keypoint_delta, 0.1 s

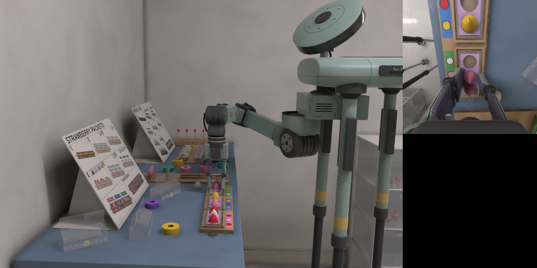R 55 403 1345, 0 100 0, -100 0 7, 33. Base. Camera 447, 0 16 99, 100 -1 0

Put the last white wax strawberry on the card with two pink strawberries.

R500492500 B500500500
